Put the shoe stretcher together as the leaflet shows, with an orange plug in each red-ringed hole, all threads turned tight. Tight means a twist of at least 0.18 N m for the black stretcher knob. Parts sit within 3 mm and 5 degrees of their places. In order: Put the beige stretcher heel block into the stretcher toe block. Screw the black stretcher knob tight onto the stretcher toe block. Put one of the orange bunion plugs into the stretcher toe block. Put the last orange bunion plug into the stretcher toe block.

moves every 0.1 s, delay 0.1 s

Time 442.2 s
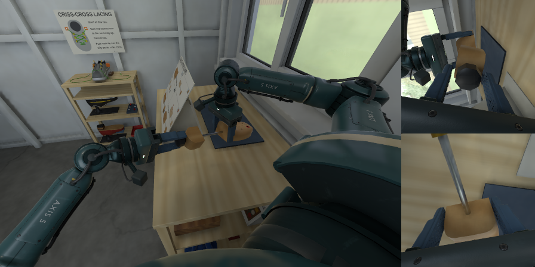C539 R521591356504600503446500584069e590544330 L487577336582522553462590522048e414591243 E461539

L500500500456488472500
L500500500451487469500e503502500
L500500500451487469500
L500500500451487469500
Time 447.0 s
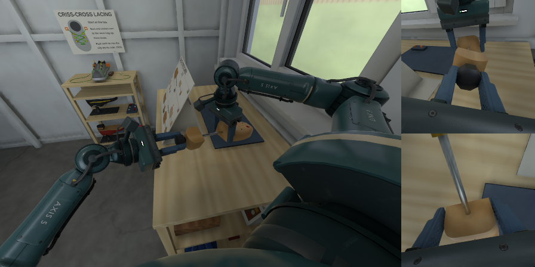C539 R521591356505600503446500584069e590544330 L487578336582522553540544420032e414592242 E461539

L501500500549514532500
L501500500549514532500
L501500500549514532500e502501501
L500500500549514532500
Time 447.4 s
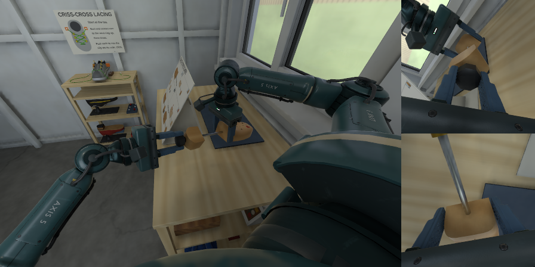C539 R521591356504600503446500584069e590544330 L487577337582522553495595468032e414591243 E461539

L500500500546513529500
L500500500530509519500
L500500500512504508516
hold
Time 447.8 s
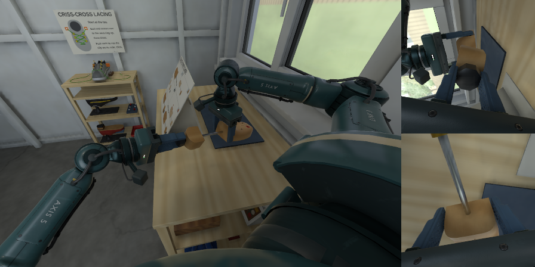C539 R521591356505600503446500584069e590544330 L487577337582522553462590522032e414591243 E461539

hold
hold
L500499499497499498500
L500500499480494488500
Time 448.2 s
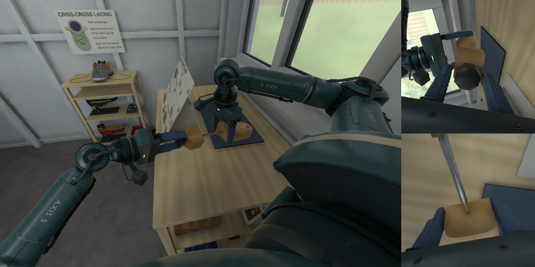C539 R521591356504600503446500584069e590544330 L487577336582522552462590521048e414591243 E461539

L500500500462490476500
L500500500453487470500
L500500500451487469500
L500500499451487469500e503503499
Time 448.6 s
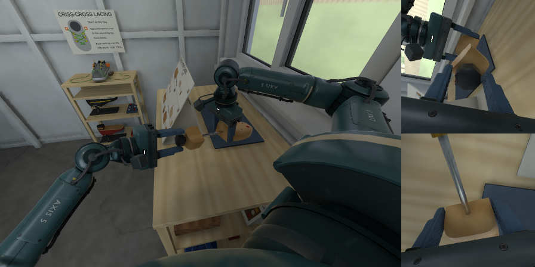C539 R521591356504600503446500584069e590544330 L487577336582522553495595468048e414591243 E461539

L500500500451486469500
L500500500451486469500
L500500499450487468500
L500500499450487468500
